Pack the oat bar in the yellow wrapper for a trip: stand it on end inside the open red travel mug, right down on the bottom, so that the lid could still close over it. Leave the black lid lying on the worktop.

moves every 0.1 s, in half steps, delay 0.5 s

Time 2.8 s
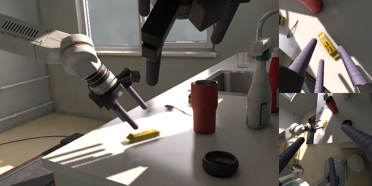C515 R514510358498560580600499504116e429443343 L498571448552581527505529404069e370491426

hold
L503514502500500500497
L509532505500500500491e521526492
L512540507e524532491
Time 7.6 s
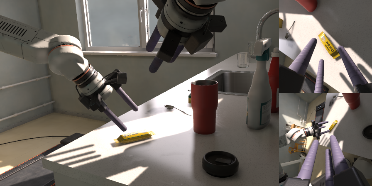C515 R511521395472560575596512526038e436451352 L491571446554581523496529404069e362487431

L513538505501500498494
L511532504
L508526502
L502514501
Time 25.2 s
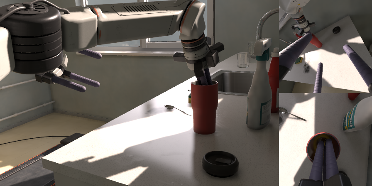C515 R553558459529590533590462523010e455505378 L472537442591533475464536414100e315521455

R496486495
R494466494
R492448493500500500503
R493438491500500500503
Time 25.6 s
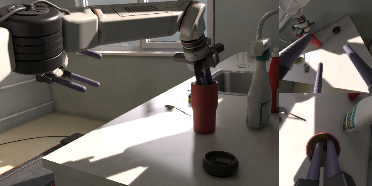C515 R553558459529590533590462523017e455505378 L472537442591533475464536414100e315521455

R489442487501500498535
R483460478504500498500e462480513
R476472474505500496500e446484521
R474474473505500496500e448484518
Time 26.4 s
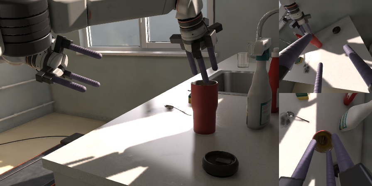C515 R550543456530589535589461523052e450497378 L472537442591533475464536414100e315521455

Re518480485
Re518480485
Re518482485
Re518484485
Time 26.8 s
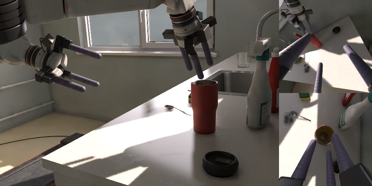C515 R546539452532587538588458522052e438491381 L472537442591533475464536414100e315521455

Re520486486
Re521486484
Re521486484
Re521488484
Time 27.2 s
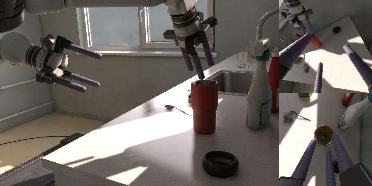C515 R546540452532587537588458522052e440485378 L472537442591533475464536414100e315521455

Re523490485
Re524490484
Re524492484
Re524494484
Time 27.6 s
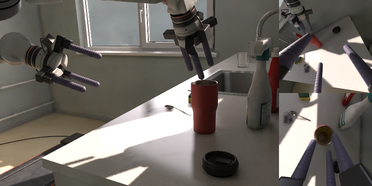C515 R546539452532587537588458522052e442480375 L472537442591533475464536414100e315521455

Re525494485
Re525496485
Re525498485
R492492490501500498534e513486482
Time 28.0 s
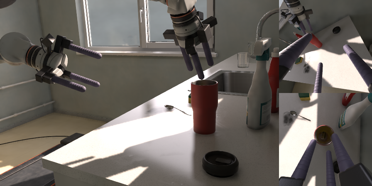C515 R546539452532587537588458522052e445475371 L472537442591533475464536414100e315521455

R477480475505500496500
R464468458508500495540
R463466457507500492539
R469474466506500494500
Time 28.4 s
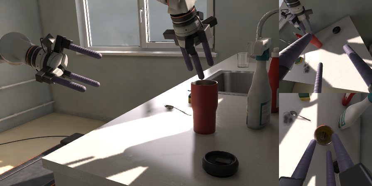C515 R546539452532587537588458522052e449472367 L472537442591533475464536414100e315521455

R482486480
R493496491
hold
R501500498500500500500
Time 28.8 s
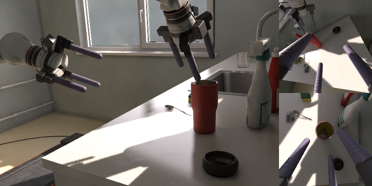C515 R541535446535584541587454520099e444462361 L472537442591533475464536414100e315521455

R499496497
hold
hold
hold
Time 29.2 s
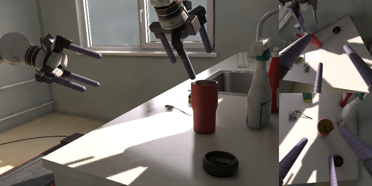C515 R538533443537583542586452519100e438456357 L472537442591533475464536414100e316521455

R497498501
hold
hold
hold
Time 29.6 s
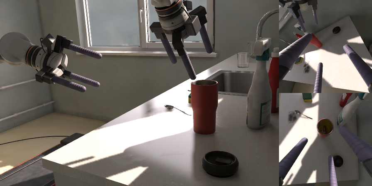C515 R538532443537583542586452519100e438456357 L472537442591533475464536414100e316521455

hold
hold
hold
hold
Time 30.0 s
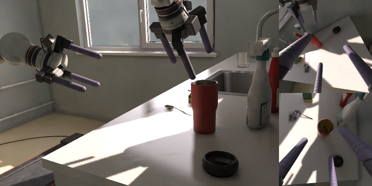C515 R538532443537583542586452519100e438456357 L472537442591533475464536414100e315521455

hold
hold
hold
hold
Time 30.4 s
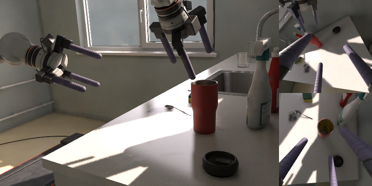C515 R538532443537583542586452519100e438456357 L472537442591533475464536414100e315521455

hold
hold
hold
hold
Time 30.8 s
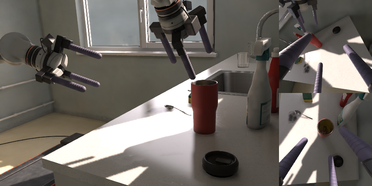C515 R538532443537583542586452519100e438456357 L472537442591533475464536414100e315521455

hold
hold
hold
hold
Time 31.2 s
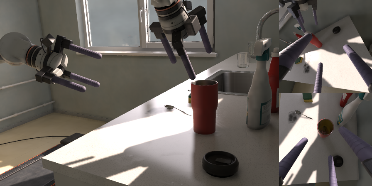C515 R538532443537583542586452519100e438456357 L472537442591533475464536414100e315521455

done
